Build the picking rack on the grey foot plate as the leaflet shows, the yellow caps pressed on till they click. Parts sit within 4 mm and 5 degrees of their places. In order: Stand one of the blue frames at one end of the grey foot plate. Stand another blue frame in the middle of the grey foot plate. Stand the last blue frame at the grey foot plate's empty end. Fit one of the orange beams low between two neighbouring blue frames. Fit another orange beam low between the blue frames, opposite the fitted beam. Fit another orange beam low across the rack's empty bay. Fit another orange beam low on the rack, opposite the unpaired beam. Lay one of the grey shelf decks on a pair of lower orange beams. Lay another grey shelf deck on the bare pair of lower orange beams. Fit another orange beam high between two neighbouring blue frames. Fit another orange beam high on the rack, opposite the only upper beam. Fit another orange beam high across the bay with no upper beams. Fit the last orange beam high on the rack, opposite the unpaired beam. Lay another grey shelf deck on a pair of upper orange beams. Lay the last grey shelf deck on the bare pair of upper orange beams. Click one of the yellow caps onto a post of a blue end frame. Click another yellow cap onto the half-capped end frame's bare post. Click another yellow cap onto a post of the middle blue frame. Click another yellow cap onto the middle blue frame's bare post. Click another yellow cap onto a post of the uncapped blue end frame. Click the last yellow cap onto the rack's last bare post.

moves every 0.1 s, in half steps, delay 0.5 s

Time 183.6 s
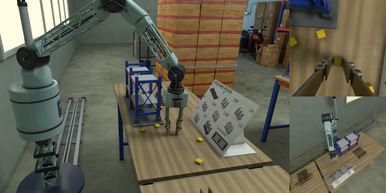C522 R542658517500600500599500514040e465487540

hold
hold
hold
hold
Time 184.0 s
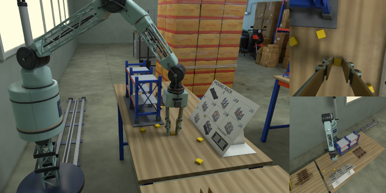C522 R542658517500600500599500514031e465487540

R500486500
R498468500
R496442504
R493422509500498500500
R487406517
R482398526500498502500
R480396530500496504500
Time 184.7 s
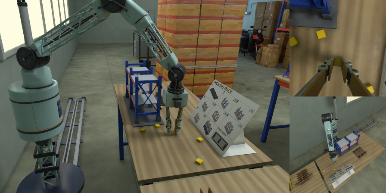C522 R542657517500600500599500514026e464487540

R479396532
R479398532502496504500
R479398534
R479396534502496504500
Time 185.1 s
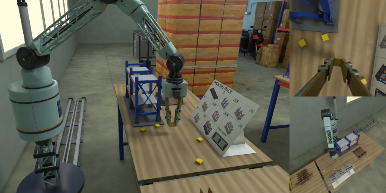C522 R541642519502600500599498515026e458475543

R477396534
R477398536500496504500
R477400538
R478404544500498504500
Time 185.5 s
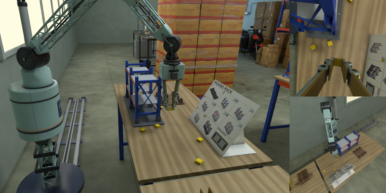C522 R536620526502600499599499517026e447460549

R476414548502498504500
R477436558
R481462562
R485486557
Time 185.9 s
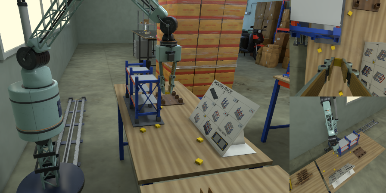C522 R531597533502600499598498519026e435447556

R490500549
R493506533
R496506520
hold
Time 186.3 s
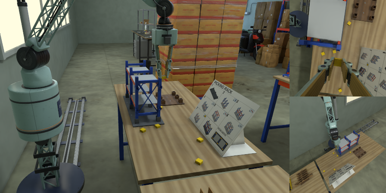C522 R527579543502600499598498521026e424437563

R500502502
hold
hold
R500506500
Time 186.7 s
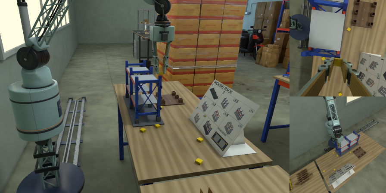C522 R524578553500600499598500521026e422435568

R500514500
R500520500
R500520500
R500518500
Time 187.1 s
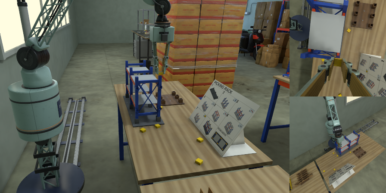C522 R524578554500600500598500521026e422435568

R500518500
R500516500
R500518500
hold
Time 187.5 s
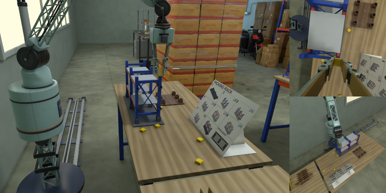C522 R524581554500600500598500521026e423436568

R500516500
R500508500
R500498500
R500496502
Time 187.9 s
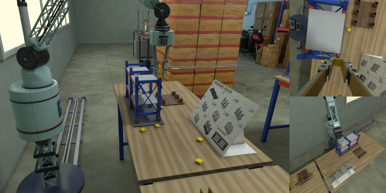C522 R524584554501600500598499521026e424436568

hold
R500496500
hold
hold
R500504500
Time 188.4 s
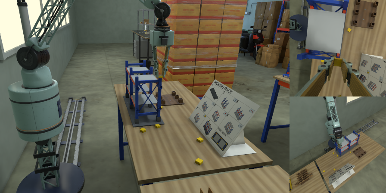C522 R524584554500600500598500521026e424436568

R500510500500500500514
hold
R500512500
hold
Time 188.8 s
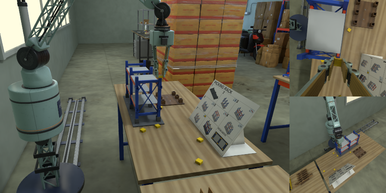C522 R524583554500600500598500521026e424436568

hold
hold
hold
hold
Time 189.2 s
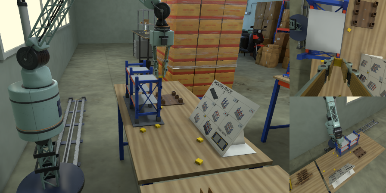C522 R524584554500600500598500521032e424436568

R498484500
R500470498
R495454488500504500500
R494452474500510500500
R486466455500518502500
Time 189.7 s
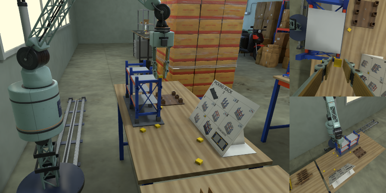C522 R524585554500600500598500521040e425437568

R479490444500526500500
R475522446504530498500
R470542454508530495500
R469568460509530493500
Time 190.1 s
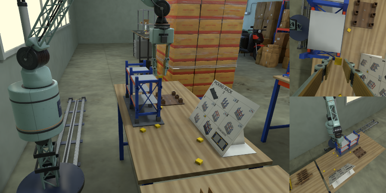C522 R523579554501600500598499520040e422435568

R467588467509532491500
R467596471509532491500
R472598472511532493500
R475600470512532495500
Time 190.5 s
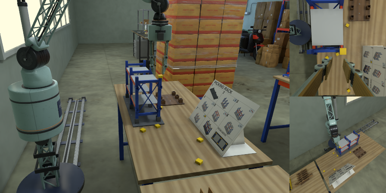C522 R519577543501600501600498503040e418433563

R477602470512532495500
R478600472512532495500
R474600476510532495500
R472600478508530499500
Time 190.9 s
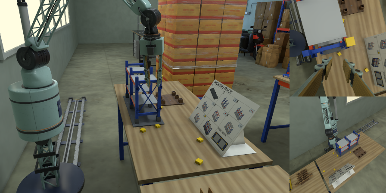C522 R513594536508599508598494479040e419434555

R472594482504528502500
R475584484502526502500
R475574488502522502500
R479560492502516502500
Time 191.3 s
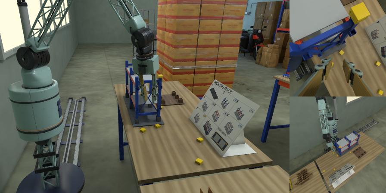C522 R508615530513598514590494456040e426442544

R485544493500512502500
R490530497500510502500
R494518497
hold
